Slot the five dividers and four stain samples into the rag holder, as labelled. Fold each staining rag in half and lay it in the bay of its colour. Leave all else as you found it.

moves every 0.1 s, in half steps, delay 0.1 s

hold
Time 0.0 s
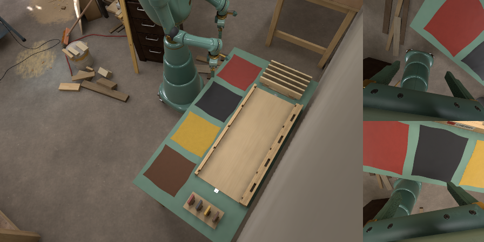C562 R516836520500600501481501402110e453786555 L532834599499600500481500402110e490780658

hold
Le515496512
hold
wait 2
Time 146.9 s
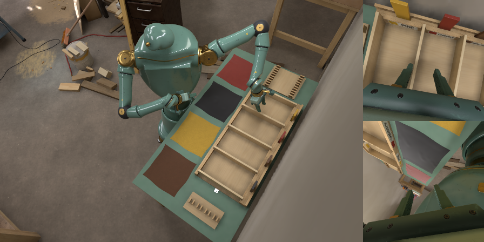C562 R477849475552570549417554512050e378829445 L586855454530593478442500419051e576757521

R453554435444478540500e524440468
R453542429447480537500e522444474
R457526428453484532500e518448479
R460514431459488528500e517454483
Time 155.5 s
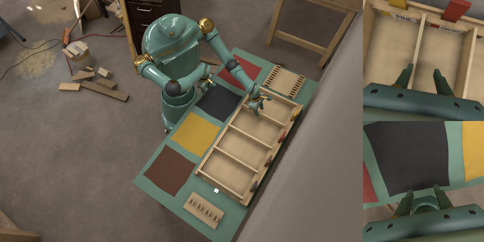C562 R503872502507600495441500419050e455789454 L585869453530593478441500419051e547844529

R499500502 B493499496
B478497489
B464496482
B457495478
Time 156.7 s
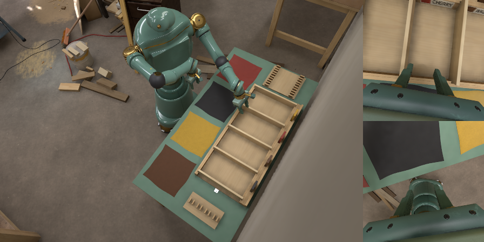C562 R483872515506600494435500424050e433789470 L561869459529593475435500424051e530844538

hold
R521500495496500494500 L490500516
R543500487491498489500 L476500532498498499500
R563502482486498485500 L467504546
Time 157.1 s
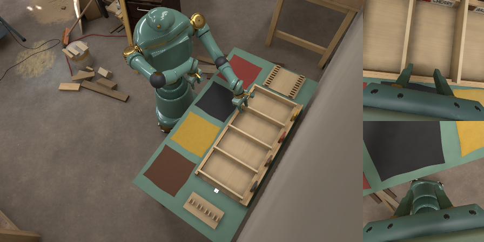C562 R488872513510599491436500423050e434790471 L559869462529592475435499424051e529848540

R576506476484498480500 L462512555501496498500
R576512476481496476500 L462518555501496498500
R567514479481496476500 L465520547499496497500
R552516484481498474500 L473522535499496497500
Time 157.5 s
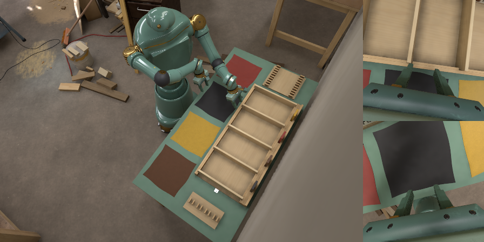C562 R504874509525594479438500422050e440793475 L551872473531592474437499422051e523860547

R536518489481498476500 L479528524501496498500
R518526496487498483500 L484538516e500520525
R507536498493498489500 L486546510
R499552502 L491556507
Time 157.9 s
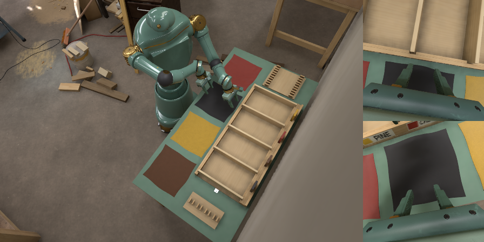C562 R509879507537588471438500421050e443796477 L548879477532591475438500421051e521864552

R495562502 L492564506
R494556504 L496558505
R494544504e500544500 L497544503
R494524504e495532496 L499522502
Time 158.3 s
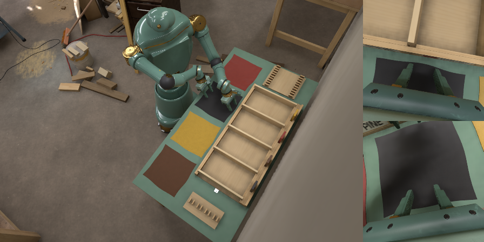C562 R508891507538588471438500421050e444805478 L547891477532592475438500421051e523867558

hold
hold
hold
hold
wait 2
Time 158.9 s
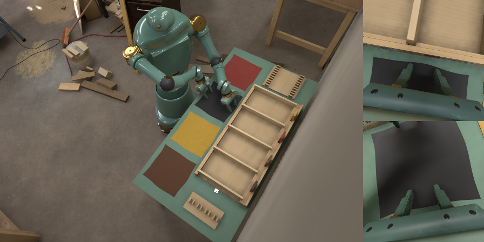C562 R508893508538588471439500421050e443809477 L547893478532592475438500421051e523867559

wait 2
R500502500 L498502499
R500508500 L500508500
R500510500 L500510500
R503506499 L503508499
L503506499
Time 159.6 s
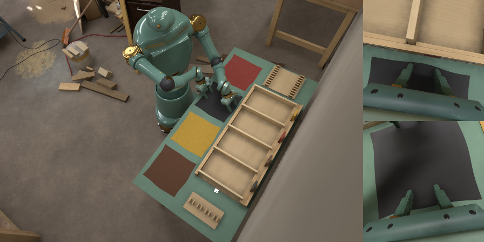C562 R508894508538588471439500421050e443810478 L546895477532592475438500421051e524867559

L503504499
R500504500 L503506499
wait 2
L503504499
hold
R503506499
hold
R500504500
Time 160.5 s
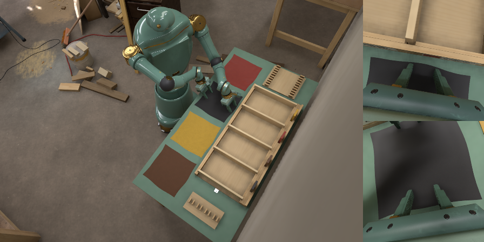C562 R508894508538588470439500421050e444810478 L547895477532592475438500421050e524867559

R500504500500500500500
hold
hold
R500504500500500500495 L502504501500500500495
hold
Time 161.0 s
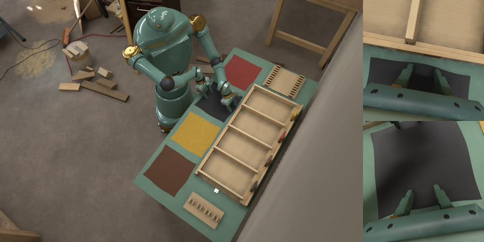C562 R508894508538587470439500421050e444810478 L547895477532592475438500421050e524867559

L503504499
L503504499500500500497
hold
R501506498
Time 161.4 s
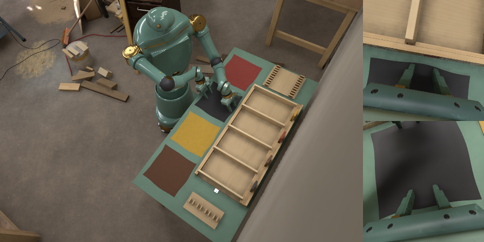C562 R508894508538587470439500421045e444810478 L547895477531592475438500421043e524867559

R501504498502500501495 L502506501500500500497
hold
hold
R502504501499500502497
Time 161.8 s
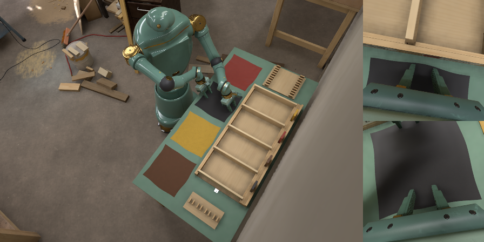C562 R508894508538588471439500421041e443810477 L547895477532592475438500421040e524867559

hold
hold
R500506500500500500497 L502506501500500500495
hold
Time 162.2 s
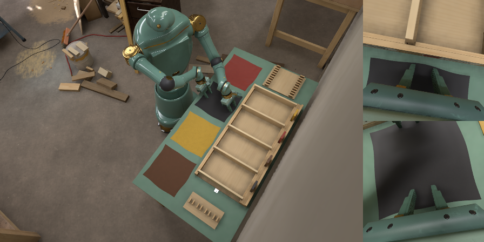C562 R508894508538588470439500421038e444810478 L547895477532592475438500421040e524867559

hold
R500504500 L500506500500500500497
R500504500500500500495 L500506500500500500495
hold
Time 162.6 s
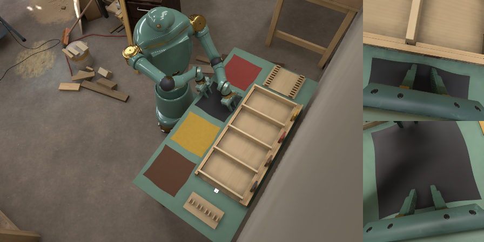C562 R508894508538587470439500421035e444810478 L547895477532591475438500421033e524867559

R501506498 L501506498502500501497
hold
R500504500502500501495 L500504500500500500496
hold
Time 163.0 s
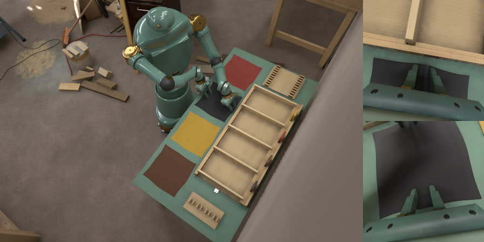C562 R508894508538587470439500421026e444810478 L547895477532591475438500421025e524867559

R500506500500500500497 L502506501
hold
R500504500499500502497 L502506501500500500495
hold
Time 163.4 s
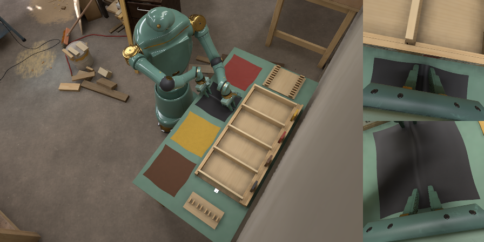C562 R508894508538587470438500421021e444810478 L547895477532591475438500421021e524867559

R500506500502500501497
hold
R500506500500500500497 L502506501502500501495
hold
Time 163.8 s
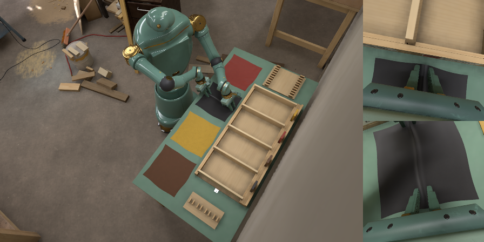C562 R508894508538587470438500421016e444810478 L547895477532591475438500421016e524867559

R500504500502500501497 L500506500500500500497
hold
R500506500500500500496 L500506500500500500497
hold
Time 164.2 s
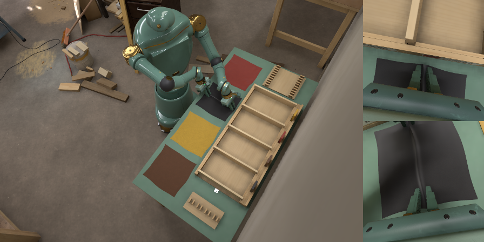C562 R508894508538587470438500421010e443810478 L547895477532591475438500421011e524867559

L502506501502500501497
hold
R500504500501500503497 L502506501499500502497
hold
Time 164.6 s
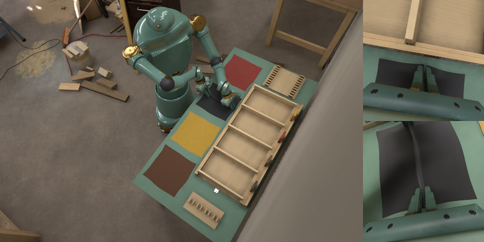C562 R508894507538587470438500421005e444810478 L547895477532591475438500421003e524867559

R502506501 L502506501500500500505
hold
R500504500500500500495 L502506501502500501495
hold
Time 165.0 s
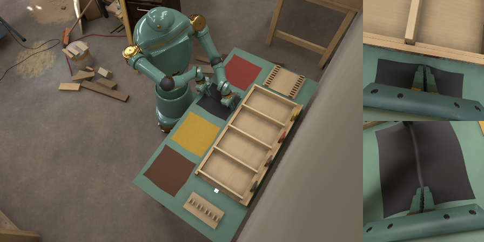C562 R508894507538588470438499421002e444810478 L547895477532591474438500421004e524867559

hold
R502506501
hold
hold
R500504500
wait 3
Le515494505
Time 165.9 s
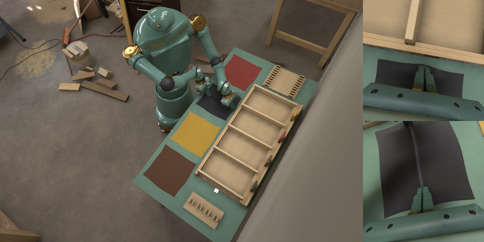C562 R508894507538587470438499421002e444810478 L547895477531592475438500421002e524867559

Le541482510
L502504501500500500500e559470512
Le564462510
Le561456506
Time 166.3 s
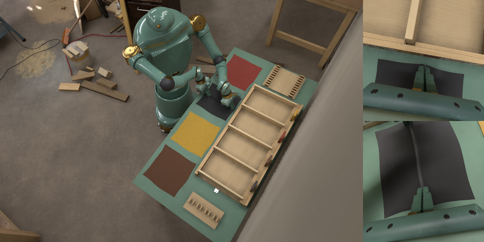C562 R508894507538587470438499421002e444810478 L547895477532591475438500421002e534862561

Le558452503
Le555448500
L500504500e549446498
Le542444495
